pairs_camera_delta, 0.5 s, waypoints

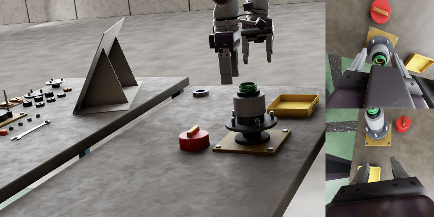R 287 -154 1651, -7 92 -38, -96 5 29, 60. L 179 -87 1442, 10 96 28, 31 -29 90, 74. Base. Camera 520, -12 -96 -27

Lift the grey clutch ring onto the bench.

R: position x=+0 y=+0 z=+0 rotation rx=+0.0 ry=+0.0 rz=+0.0 | L: position x=+49 y=+31 z=+2 rotation rx=-0.1 ry=+0.2 rz=-0.8 | base forward=+0 left=+0 turn_left=+0.0
